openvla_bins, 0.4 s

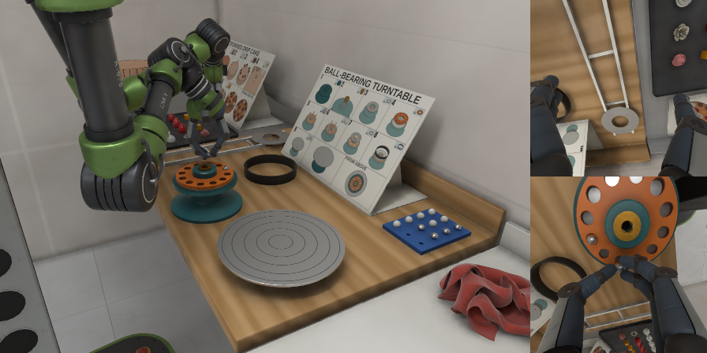R -139 -62 1019, 0 89 45, -98 9 -19, 5, tips 0 -12 145, 12 10 146, -12 9 146. L -156 -214 1298, 0 90 44, -17 -44 88, 126, tips 0 86 139, 12 -85 140, -12 -85 140. Base. Camera 522, 0 -89 -45

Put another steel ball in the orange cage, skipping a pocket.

129 138 132 128 128 128 0 128 128 128 128 128 128 128 128 128 128 128 128 128 128 128 255 128 128 128 128 128 128 128 128 128 128 128 128
